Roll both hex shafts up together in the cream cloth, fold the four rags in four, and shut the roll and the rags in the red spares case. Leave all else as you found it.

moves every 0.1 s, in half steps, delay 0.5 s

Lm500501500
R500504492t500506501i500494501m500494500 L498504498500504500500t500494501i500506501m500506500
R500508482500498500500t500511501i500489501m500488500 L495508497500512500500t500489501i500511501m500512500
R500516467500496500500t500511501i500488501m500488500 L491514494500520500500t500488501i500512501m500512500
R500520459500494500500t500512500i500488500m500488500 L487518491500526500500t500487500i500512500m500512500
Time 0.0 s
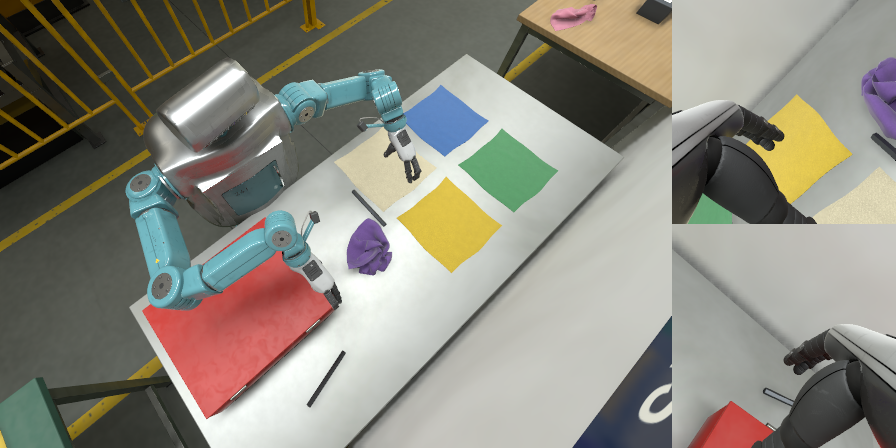C567 R484699295500600500562500422096t515488623i521606624m504606625e404671286 L540709390500600500437500578096t515512623i521394624m504394625e521702469

R499522455500494500500t500512500i500489500m500488500 L485522491500530500500t500488500i500511500m500512500
R499522453500494500500t500512500i500489500m500488500 L486522489500530500500t500488500i500511500m500512500
R499522451500494500500t500512500i500489500m500488500 L486522489500530500500t500488500i500511500m500512500
R499524451500494500500t500511500i500489500m500488500 L485522491500530500500t500489500i500511500m500512500
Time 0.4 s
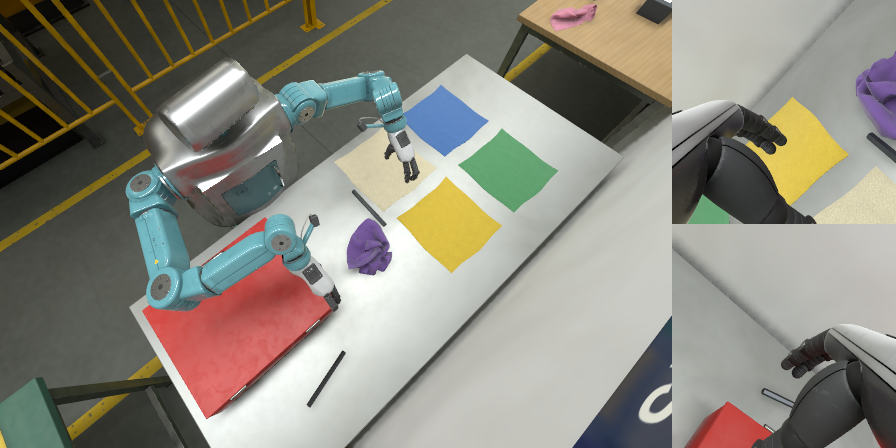C567 R484700292500600500563500422086t515496624i521596626m504598625e403672286 L540710390500600500442500582086t515504624i521404626m504403625e521703469

R499524453500494500500t500510500i500490500m500489500 L485524491500532500500t500490500i500511500m500511500
R499522453498494500500t500508500i500494500m500495500 L485524491500532500500t500492500i500506500m500505500
R501522453498494498500t500503500i500497500m500497500 L485522491500530500500t500498500i500504500m500504500
R501522453500494498500t500499500i500498500 L484522489500530500500m500501500
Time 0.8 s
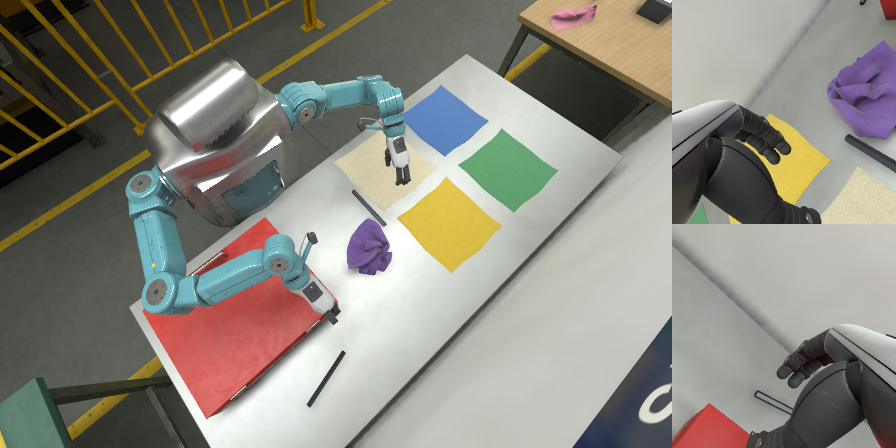C567 R484704283500600500567500425057t515510624i521582626m504583625e399675284 L537715388500600500460500592057t515489624i521418626m504418625e519707468

R499522451500494500500t500503499i500496499m500497499 L486522489500530500500t500497499i500504499m500503499
R499522453500494500500t500502500i500499500m500499500 L485522491500530500500t500498500i500501500m500501500
R499524453500494500500i500501500 L485520491500530502500t500497500i500502500m500501500
R499524453500492500500m500501500 L485520491500530500500t500494499i500504499m500502500
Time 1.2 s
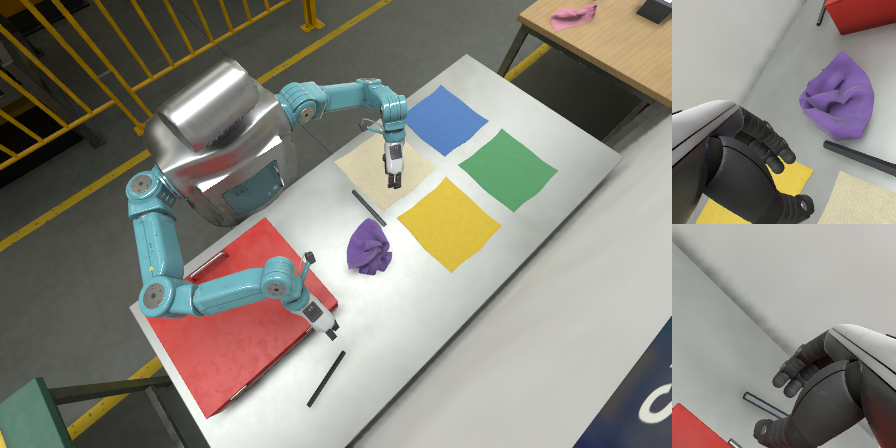C567 R484709273500600500570500429035t515522625i521571626m504572625e396677282 L534720386500600500483500598034t515478625i521429626m504429625e518710468

R501522453 L486522489500530500500t499500500i500499500m500499500
R501522453498494500500 L486522489500530500500t500501500m500499500
R501522453498494500500 L485522491500530500500
R499524453500494500500 L485522491500530500500
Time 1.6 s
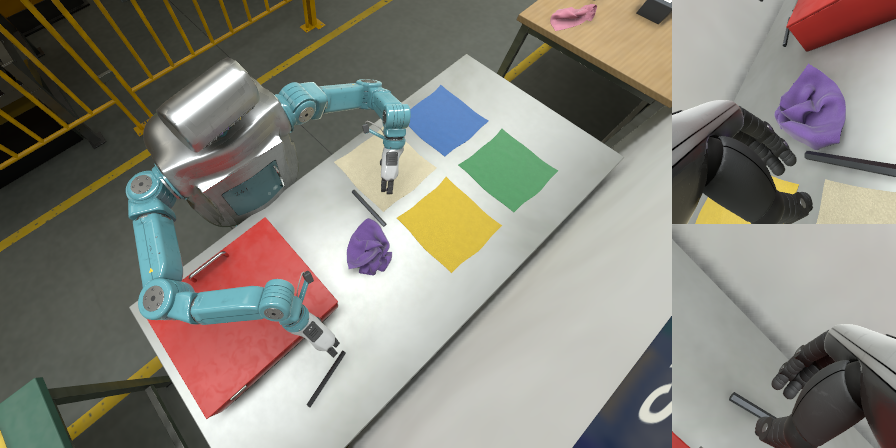C567 R484714263500600500573500432031t515524624i521569625m504570625e395680281 L530724384500600500505500600030t515476624i521432625m504431625e518711467

R499524455500494498500 L485522491500530500500t500501500
R500526457500494498500 L485522491500530500500
R501530464500494500500 L485522491500532500500
R500536471498496500500 L486522489500532500500
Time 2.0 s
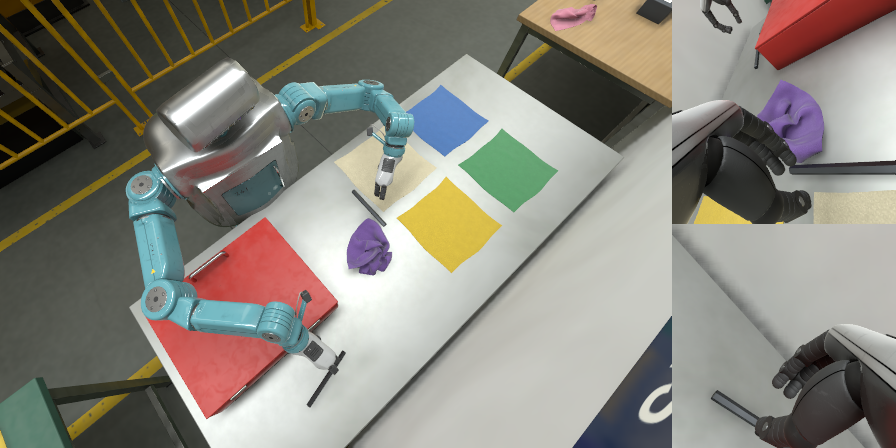C567 R484719253499600500576500435032t515524625i521570625m504570625e395682282 L527729381500600500527500596029t515475624i521431625m504431625e519711466

R500544478498496500500 L486522489500530500500
R500548482 L486522489500530500500
R499550485500498500500 L485522491500530500500
R500550488500498500500 L485522491500530500500
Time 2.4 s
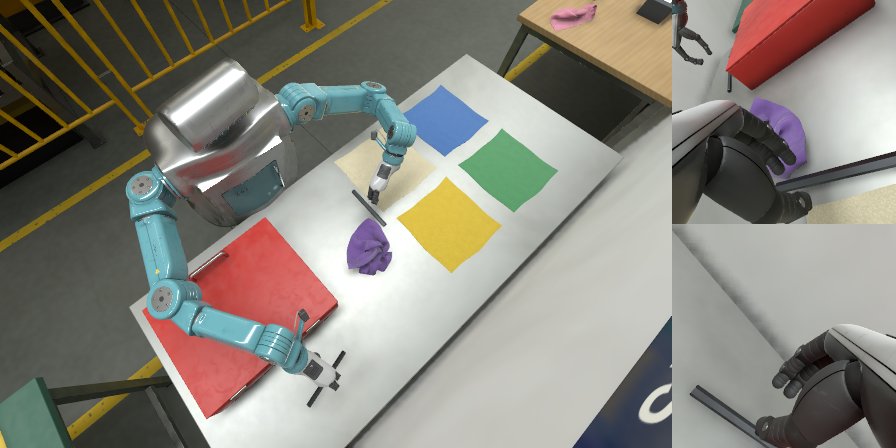C567 R484724243500600501579500439032t515524625i521570625m504570625e397684282 L524734379500600500547500588030t515476624i521431625m504431625e521711463

R500542490500498500500 L487518491500526502500
R500530492500498500500 L491512494500518500500
R501516496 L495506497500510500500
R500508498
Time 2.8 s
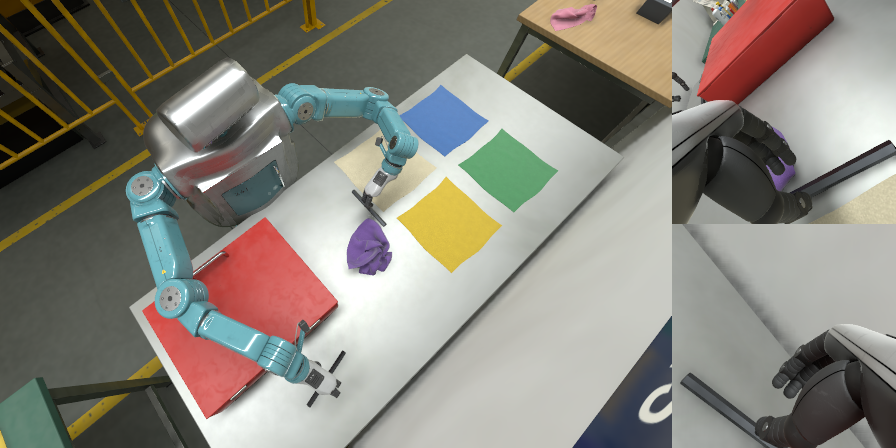C567 R484734239500600500581500441032t515524625i521570625m504570625e399688284 L521738377500600500566500575030t515476624i521431625m504431625e522713458

hold
hold
R500502500 L500504500
R500516498 L500518502
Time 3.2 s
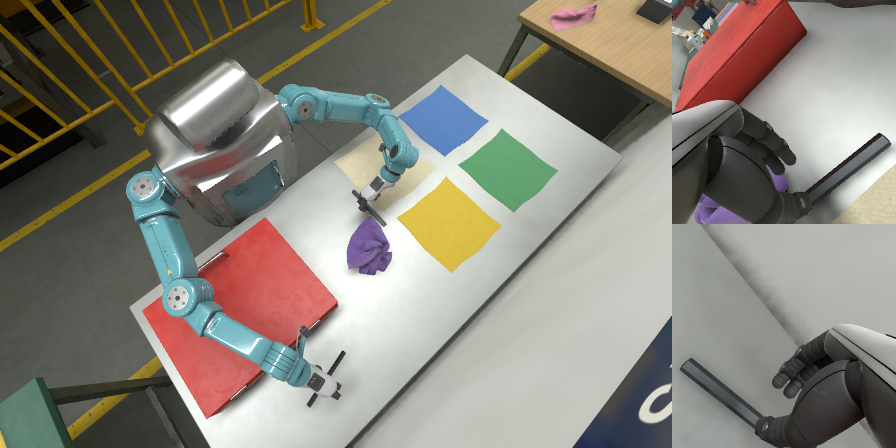C567 R484742237499600500582501442032t515524625i521570625m504570625e401692285 L519742376500600500578500563030t515476624i521431625m504431625e523716453

R500532498 L500532502
R502540498 L502540502
R500540498 L502540500
R500532500 L500534500
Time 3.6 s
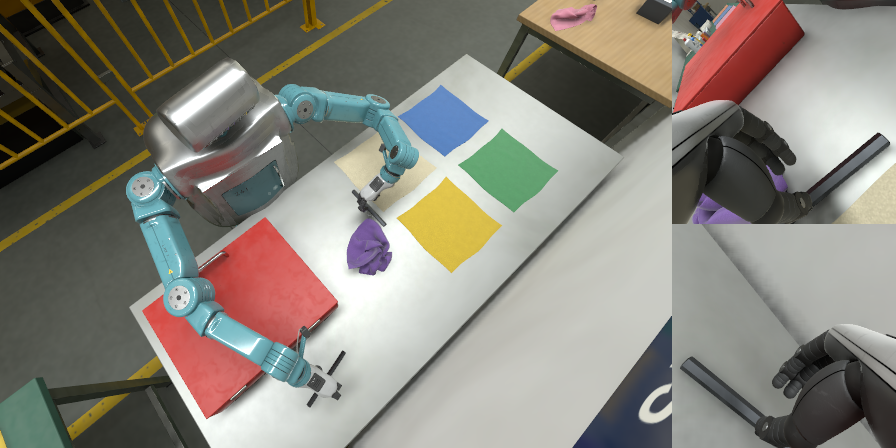C567 R484742237500600500582500442032t515524625i521570625m504570625e401692285 L519742376500600500578500562030t515476624i521431625m504431625e523716452

R500522500 L500524500
R500516500 L500514500
R500512500 L500510500
hold
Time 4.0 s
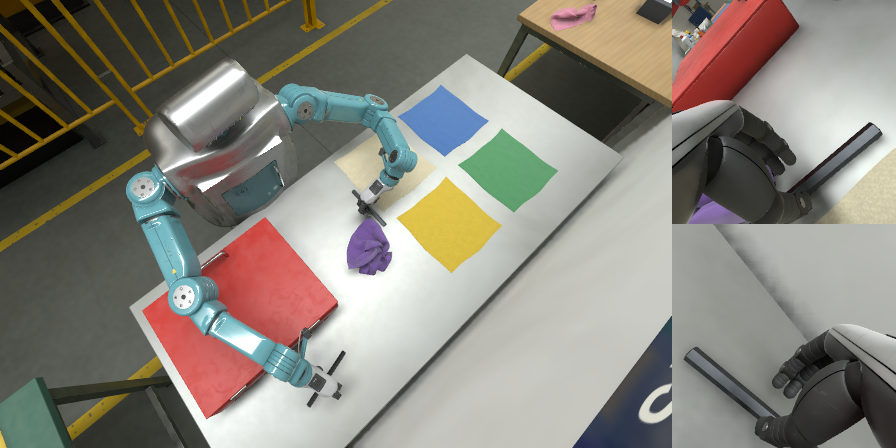C567 R484749236500600500582501442032t515524625i521570625m504570625e403694287 L519749376500600500578500562030t515476624i521431625m504431625e522718454

R500508500500500500500
Rt500499500
hold
hold
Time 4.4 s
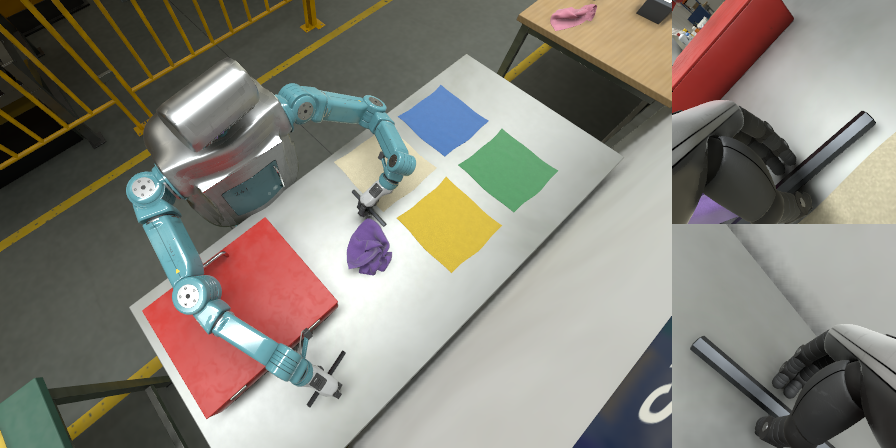C567 R484753236500600500582500442032t515524625i521570625m504570625e404697288 L519753376500600500578500562030t515476624i521431625m504431625e520720454

R500504500t500505500i500495500m500496500 L500502500t500496500i500504500m500505500
R500500500 L500500500
Ri500495500m500496500 Lt500496500i500505500m500505500
R500500500t500505500i500495500m500496500 Lt500496500i500505500m500505500
Rt500504500i500495500m500496500 Li500505500m500505500
Rt500504500i500494500m500496500 Lt500497500i500505500m500505500
Rt500499500i500494500m500496500 Lt500497500i500505500m500505500
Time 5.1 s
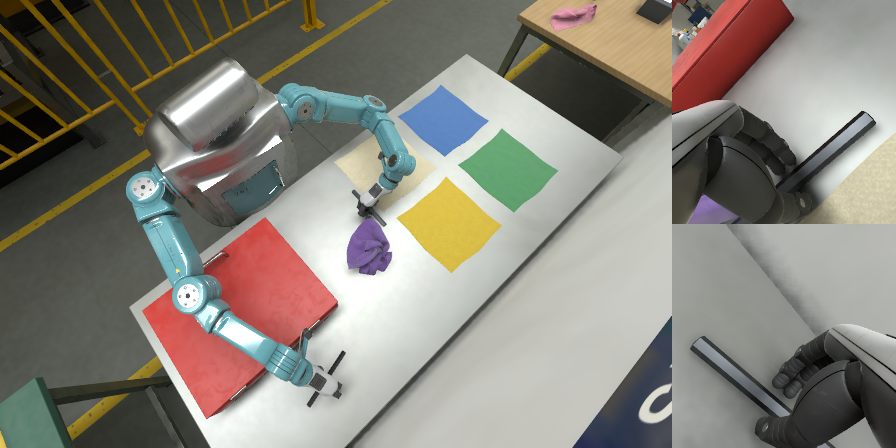C567 R484753236500600500582500442031t515524624i521570625m504570625e404697288 L519753376500600500578500562029t515475624i521432625m504432625e520720454

R500500500t500499500i500494500m500496500 L502500500t500496500i500505500m499500500
Ri500499500m500496501 Lt500501500m500499500
Rm500495500 Lt501490497i500507497m500504498
Rm500495500 Lt502479493i499514494m501509497
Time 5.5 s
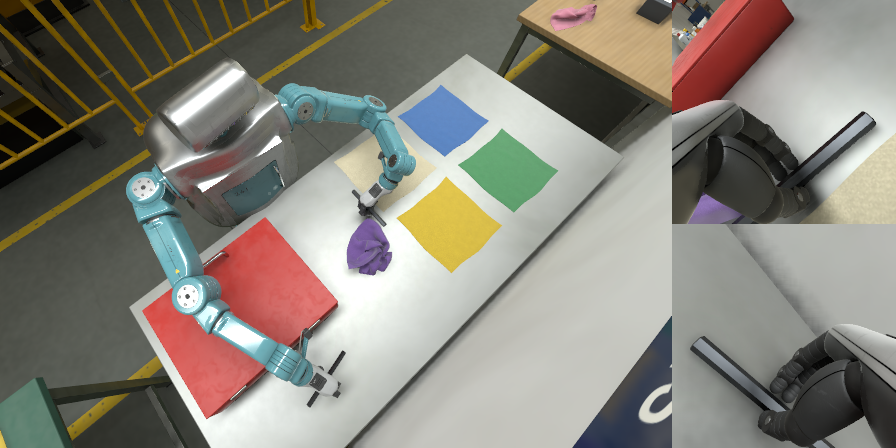C567 R484753236500600500582500442019t515530624i521563626m504564625e404697288 L519753376500600500578500562017t515470624i521437626m504439625e520720454

Rt500506499i500494499m500498499 L500500500t503471488i499518491m501511495
Rt501518495i499487496m500495497
Rt503528489i499482492m500492495 Lt502475490i499516494m500509496
Rt503530488i499481491m500491495 Lt502482493i498511496m500506498
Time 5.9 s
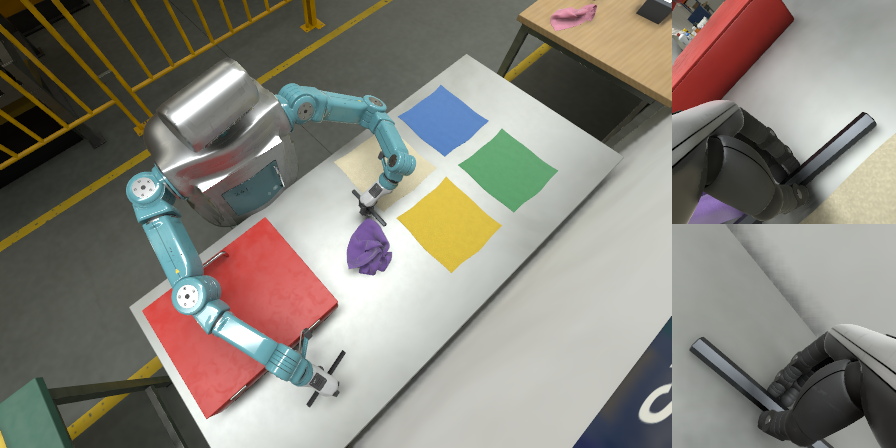C567 R484753236500600500582500442015t515529625i521558626m504559625e404697288 L519753376500600500578500562014t515469625i521441626m504440626e520720454

R500498500t503526490i499483493m501492497 L498502500t501487496i498508498m500504499
R500496500t502521493i496488495m501495498 L500496500t501492498i499505499m500502500
R500490500t502521492i493488495 L500486500t501496499i500502499m500501500
R500482500t502519493i496488495 L500480500
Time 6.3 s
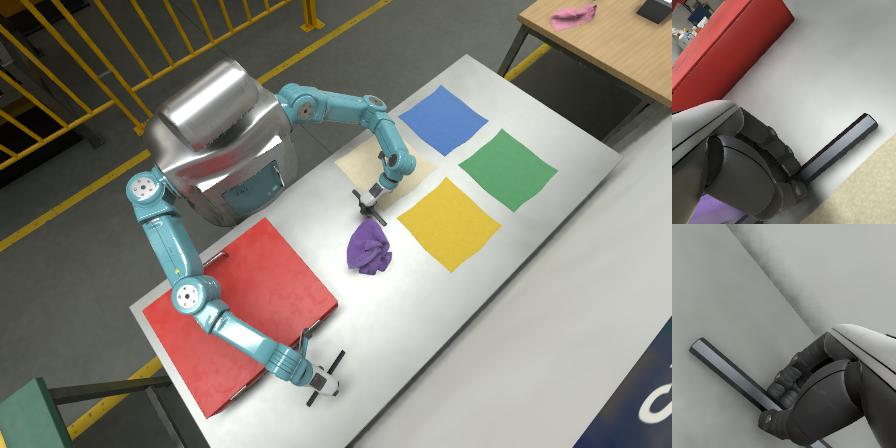C567 R484752236500600500582500442011t515531625i521556626m504557625e404697288 L519752376500600500578500563006t516465623i522445624m505444624e521719454

R500476500t501509497i499494498m500498500 L498474500t500497499i500503499m500502499
R502466500t502506498 L500466500t500498500
R500458500t502508497i499493497m500498500 L500460500t500497500i500503500m500502500
R500456500t501498502i500500501m499500502 L500456500t499501502i500500501m500503501
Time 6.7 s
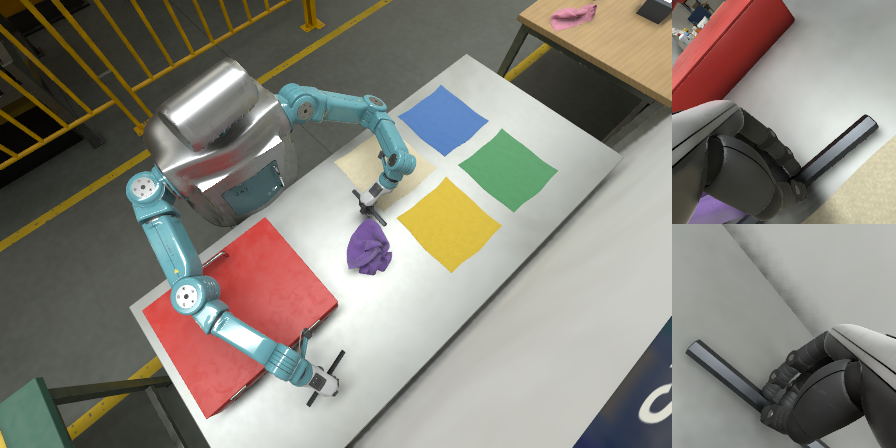C567 R484751236500600500581500442004t515535624i524553625m504555625e403696287 L519752376500600500578500563006t515465623i521444625m505444625e521719454

R500464500 L500464500t499500501i500501501
Rt501500502i500500501 Lt499499501i500502501m500503501
R500496500t500502501 Lt500497500
Rt500504500 Lt500496500
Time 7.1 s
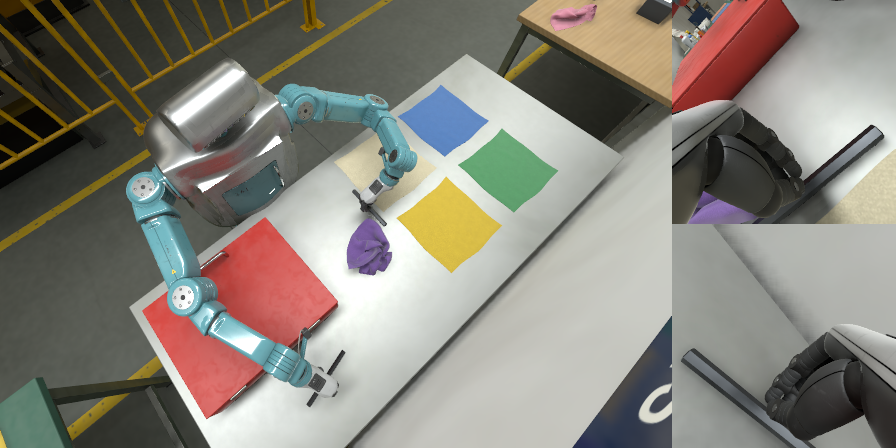C567 R484746236500600500581500442000t515542622i521550624m505551623e402694286 L519746376500600500578500562000t516461622i521448624m505446624e522717454

Rt501507498i499494498m501497499 Lt501494498i499506498m500502499
Rt503518492i498487494m501493497 Lt502483493i498513494m500506496
Rt504527486i498480490m501490495 L500500500t502485494i499509496m500504498
Rt504527486 Lt501500500i500492502m501509490
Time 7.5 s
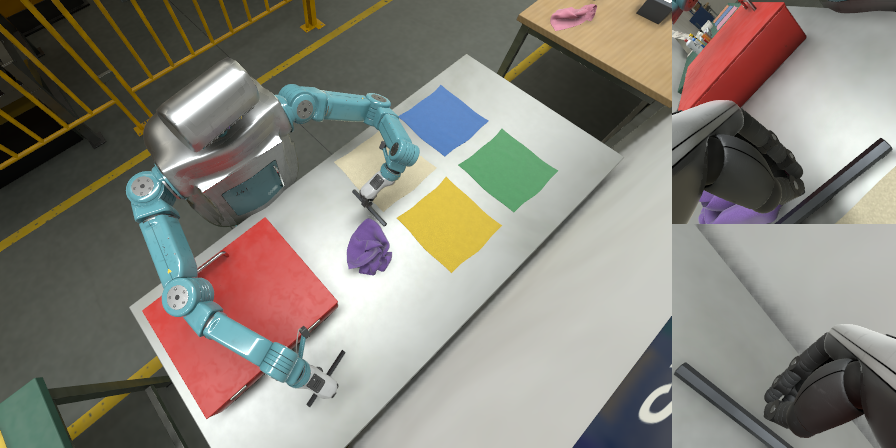C567 R484739236500600500582500442000t515539624i521551625m504551625e401690285 L519739376500600500578500562000t515461624i521448625m505449625e524715453

Rt505525487i500482491 Lt500524504i500473504m501513474
Rt504524487m500493496 Lt497547501i496452500m503508459
Rt504523487i499483491 Lt497547499i497456497m502500464
Rt504522487i500483491 Lt501532496i496473495m500494479
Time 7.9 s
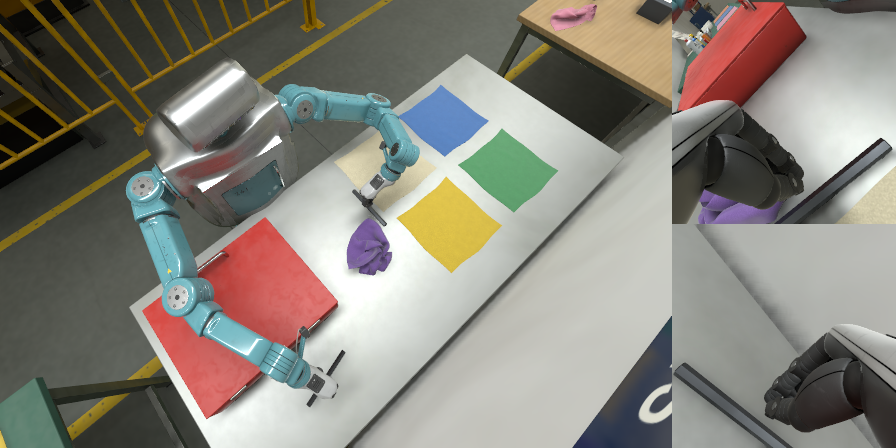C567 R484739236500600500582500442000t514542624i520550625m504549625e402690285 L519739376500600500578500562000t515458624i521450625m504451625e524715453

Ri500484492m501494497 Lt502516497i497489497
Rt504520488i500485492 Li498496498m499498497
Ri501485492m501495497 Lm500498498
Rt504516490i503487494m501496498
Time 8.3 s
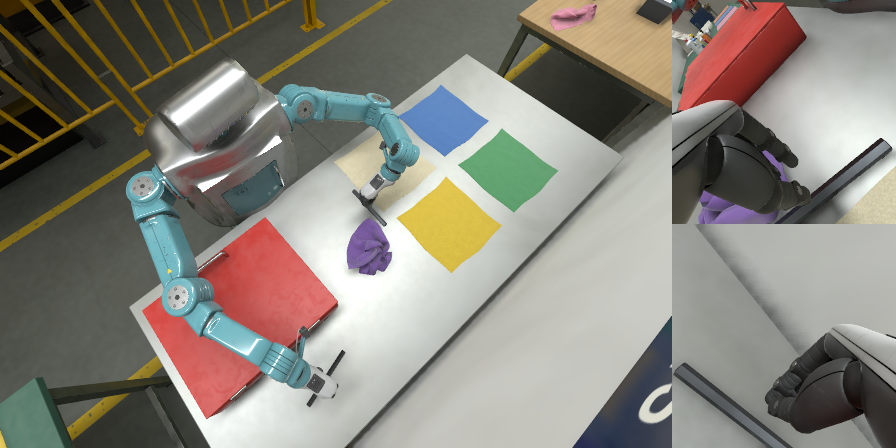C567 R484739236500600500582500442000t513544623i520550625m504548624e402690285 L519739376500600500578500562021t514479627i520423629m506464597e524715453

Rt502508494i505492497m500499499 Lm500499499
Rt501500499i503509504m501495494
Rt498472507i499535507m503490478
Rt495449506i497551502m503492461
